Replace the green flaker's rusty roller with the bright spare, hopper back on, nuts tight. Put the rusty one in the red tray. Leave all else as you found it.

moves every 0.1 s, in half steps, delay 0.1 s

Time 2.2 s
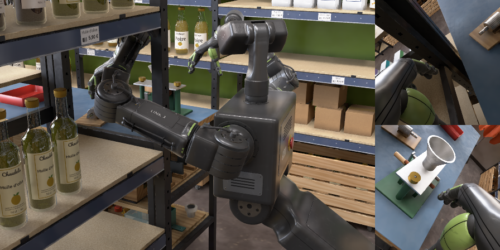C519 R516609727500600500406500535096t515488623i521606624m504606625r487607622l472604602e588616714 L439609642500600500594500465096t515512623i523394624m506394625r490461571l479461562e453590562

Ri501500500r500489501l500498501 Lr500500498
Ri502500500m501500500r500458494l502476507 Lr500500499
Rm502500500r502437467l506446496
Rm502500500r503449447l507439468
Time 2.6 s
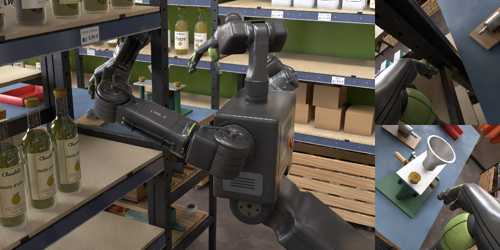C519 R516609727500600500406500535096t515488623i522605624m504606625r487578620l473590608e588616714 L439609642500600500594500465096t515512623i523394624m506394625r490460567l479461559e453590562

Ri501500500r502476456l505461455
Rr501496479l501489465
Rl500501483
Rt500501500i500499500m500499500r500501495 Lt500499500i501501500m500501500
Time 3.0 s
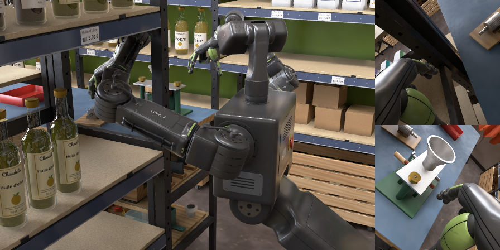C519 R516609727500600500406500535096t515488623i524605624m506606625r490539571l478539565e588616714 L439609642500600500594500465096t515512623i523394624m506394625r490460567l479461559e453590562

R501492492t500512501i500485501m500488500l501500497 L496512498t500488501i501515501m500512500
R499484484i500485501 L490530501i500515501e497502492
R494476475498498502500t500514501i500487500m500488500r500500499 L482546497t500486501i500513500m500512500e493506485
R490470465496498502500t500512500i500489500m500488500 L475548490t500489500i500512500m500512500e487518481
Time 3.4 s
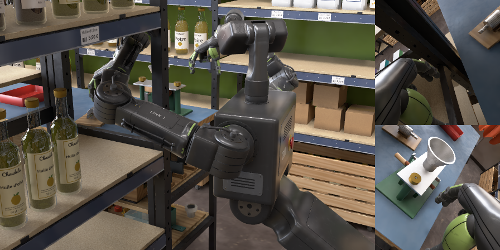C519 R516607725499600500406499534080t515499624i524591625m506596625r490540566l479539560e587615714 L438613643499600500594500465080t515501624i524409625m506405625r490460567l479461559e452591560

R485472455494498502500t500513500i500488500m500488500 L466540470502500500500t500488500i500512500m500512500e480528465
R476476446494498502500t500513500i500488500m500488500 L460522445502502502500t500487500i500512500m500512500e480518444
R470482442494498502500t500511500i500495500m500488500 L453510423502504506500t500488500i500505500m500512500
R464490441492498503500t500503500i500495500m500495500 L450502410503504508500t500497500i500505500m500505500
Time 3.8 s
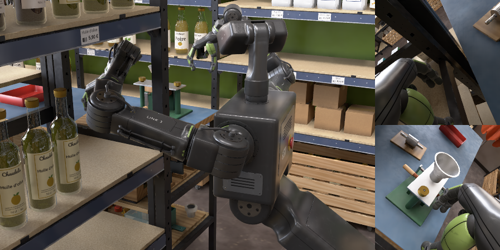C519 R511602716498600495406500533051t515514624i524578625m506581625r490540566l479539560e584610715 L430621635498600500593502464051t515487625i524422625m506419625r490460567l479461559e447596548

R462498441492498503500t500502500m500495500 L451502404505506508500t500498500m500505500
R462500441492496501500t500499500i500499500m500499500 L453502402505506510500t500501500i500501500m500501500
R507496511502500498500t501510499i500496500m500494499r500500498l500500498 L498498498500500500500t501490499i500504500m500506499r500500498l500499499
Rt501520496i499491498m500490497r500500497l500500497 L500498498t501480496i499509498m500510497r500500497l500500498
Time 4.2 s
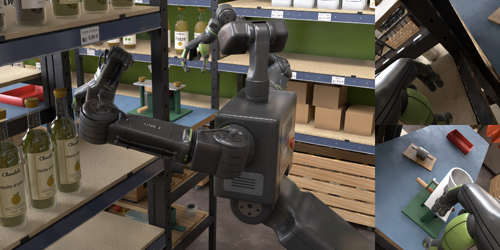C519 R504602704497600491405500531043t515517624i524575625m506575625r490540566l479539560e581607715 L425621627496600502593505462044t515484625i524425625m506425625r490460566l479461559e446597542

Rt502525494i499487497m500488496r500500497l501500497 Lt502475494i499513497m500512496r500500497l501500497
R498498498t501519495i499491498r500500497l501500497 L500498498t501480495i499509498r500500497l501500497
Rm500496499r500500497 Lt501490497m500504499r500500497
Rt500503499m500499500r500500497l500500498 L504498500t500497499m500501500r500500497l500500498
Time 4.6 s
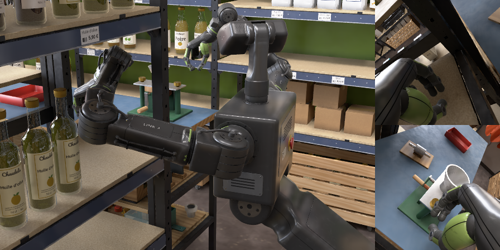C519 R508601710497600492405500532006t517542619i522563623m506563622r490540562l479539556e582608715 L425621627496600502592505462006t517458619i523438623m506437621r490460563l479461556e446597542

Rr500500497l500500498 L510498503r500500497l500500498
Rl500500498 L514500503r500500497l500499498
Rr500501497l500501498 L514498503r500499497l500499498
Rl500501498 Ll500499498
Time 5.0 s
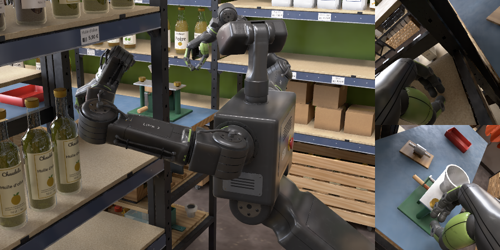C519 R508601710497600492405500532004t517543619i522562623m506563622r490540559l479539554e583608715 L427621627495600502593505462004t517457619i523438623m506437622r490460559l479460553e446597543

Lr500499498l500499498
Rr500501499l500501498 Lr500499498
Rl500501499 Ll500499499
Rt498476506i501512503m500512504r500499509l501498508 Lt498524506i501488503m501488504r500501509l501502508
hold
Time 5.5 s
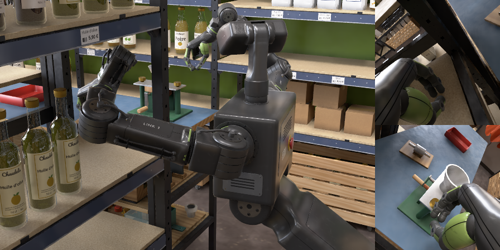C519 R508602710497600492405500532005t517543619i522562623m506563622r490541557l478541551e583608715 L428621628495600502593505462005t517457619i523438623m506437622r490459557l478459551e446597543

Ri501510501
Rl500500502 Li500497500
Ll500500501
hold
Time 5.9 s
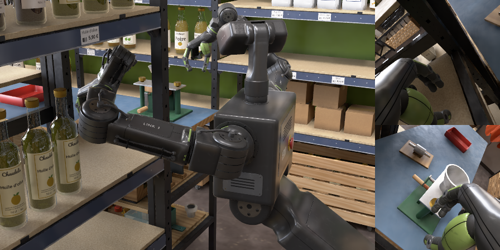C519 R508602710497600492405500532040t515520624i523574625m506574626r490540566l479539560e583608715 L428621628495600502593505462039t515480625i523426626m507426626r490460566l479461559e446597543

hold
L498498500 B499500500
L494498502 B497501500
L492498503 B495502500
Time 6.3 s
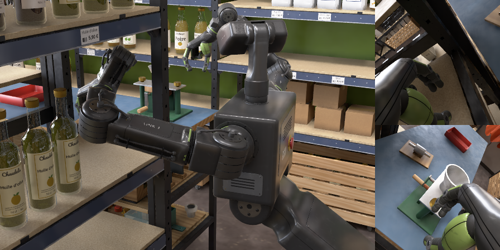C519 R508602710498600492405500532040t515519624i523574625m506575626r490540566l479539560e583608715 L427621628496600502593505462040t515481625i523426626m507426626r490460566l479461560e447597543

L490498505 B493502500
L485498507 B491502500
L483498511 B489503500
L481498513 B487504500
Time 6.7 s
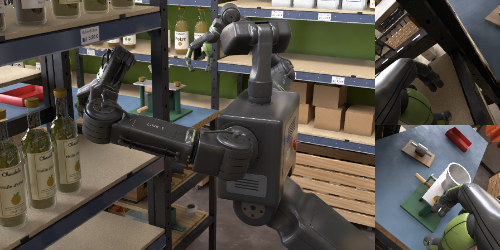C519 R511602708498600492405500532040t515519624i523574625m506575626r490540566l479539560e585608713 L427621628496600502593505462040t515481625i523426626m507426626r490460566l479461560e449597543

L479498513 B486504500
L477498514 B486504500
L475498516 B485504500
L475498518 B485504500
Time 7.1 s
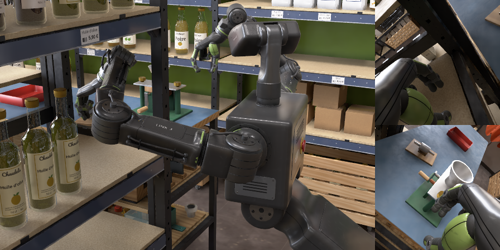C519 R516601703497600493405500532040t515519624i523574625m506575626r490540566l479539560e591608709 L427621628496600502592505462040t515481625i523426626m507426626r490460566l479461560e456597544

L475498516 B485504500
L477498514 B485504500
L475498514 B485504500
L477498514 B486504500
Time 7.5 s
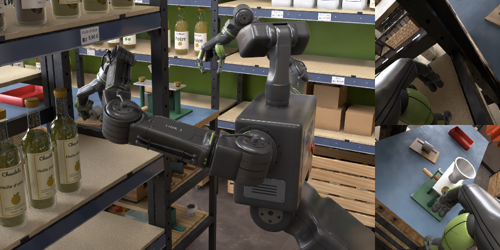C519 R522602700497600492405500532040t515519624i523574625m506575626r490540566l479539560e597608705 L427621628496600502593505462040t515481625i523426626m507426626r490460566l479461560e462598544

L481498513 B487504500
L481498511 B489503500
L483498509 B490502500
L487498509 B492502500
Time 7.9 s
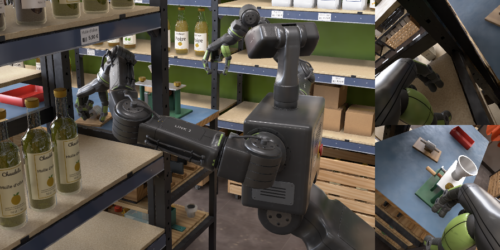C519 R526601697497600493405500532040t515519624i523574625m506575626r490540566l479539560e600608702 L427621628496600502593505462040t515481625i523426626m507426626r490460566l479461560e466598545

L491498507 B494502500
L494498502 B496501500
hold
hold
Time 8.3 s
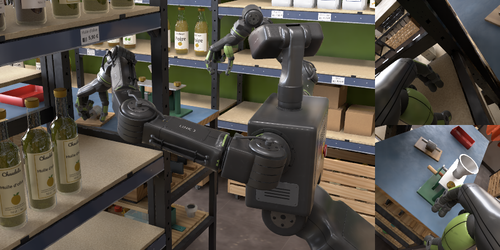C519 R528601695497600493405500532040t515519624i523574625m506575626r490540566l479539560e603608701 L428621628495600502592505462040t515481625i523426626m507426626r490460566l479461560e469598545

hold
hold
hold
R495502492500500504500 L491500485502504500500
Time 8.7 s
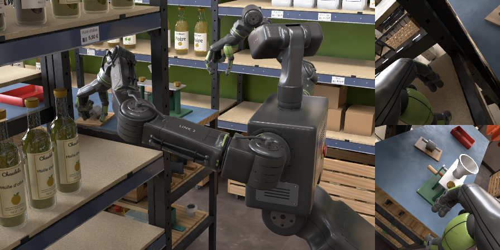C519 R528602696498600492405500532040t515519624i523574625m506575626r490540566l479539560e603608701 L428621628495600502592505462040t515481625i523426626m507426626r490460566l479461560e469598545

R489510487501500508500 L480502475504506498500
R481516481501498514500 L474504464504510496500
R477520478501498518500 L477502460506514496500
R477520478500498522500 L489502455506516498500
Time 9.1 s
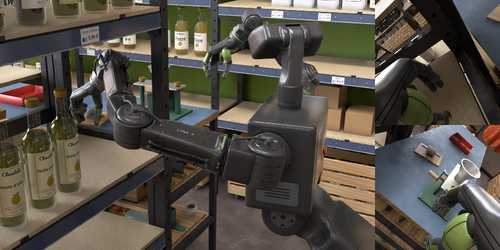C519 R523605692488599493405491531040t515519624i523574625m506575626r490540566l479539560e605612700 L423622622498600505590504456040t515481625i523426626m507426626r490460566l479461560e467601538

R477520478500498522500 L506500450506516498500
R477520478502498522500 L522498447506514496500
R477520480502498522500 L530498446506512496500
R479520480500500524500 L538498447504510496500
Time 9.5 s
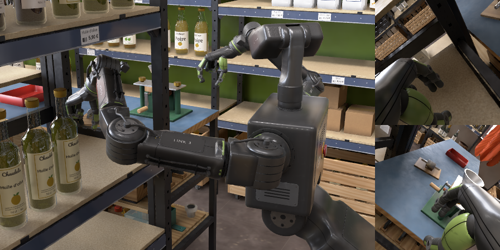C519 R518610688472596494408475530040t515519624i523574625m506575626r490540566l479539560e610619699 L426622611500600510584505447040t515481625i523426626m507426626r490460566l479461560e464605524

R479522480500498524500 L544498445502508498500e501508436
R477522480500498522500 L546498443e505502436
R475522478500498522500 L546498443e506504440
R472524476502498522500 L550498447500500498500e508504446
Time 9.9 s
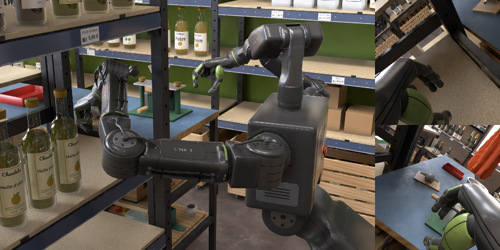C519 R512615684457590493413460528040t515519624i523574625m506575626r490540566l479539560e615625696 L436622600501599511583506444040t515481625i523426626m507426626r490460566l479461560e465606510

R470528474503498520500 L556498452e510502451
R466530472501500514500 L559498456e511498455
R462530471500500506500 L561498458
R464526473 L559498460
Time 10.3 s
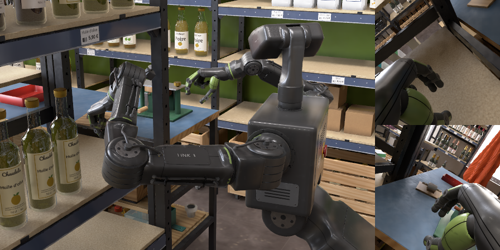C519 R504621679448585494417451528040t515519624i523574625m506575626r490540566l479539560e615626696 L448622590501599511583506444040t515481625i523426626m507426626r490460566l479461560e467607500

R471522478 L557498462
R479516482 L548498467
R485510489 L538498475
R492504493 L521500485
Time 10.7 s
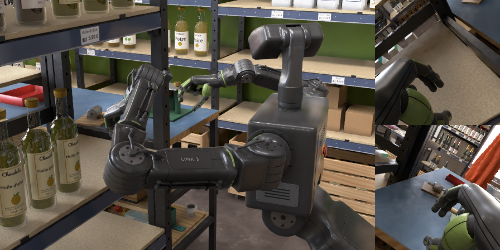C519 R499625675448585493417451527040t515519624i524574625m506575626r490540566l479539560e612623698 L459622583501599511583505444040t515481625i523426626m507426626r490460566l479461560e469606493

hold
hold
hold
hold
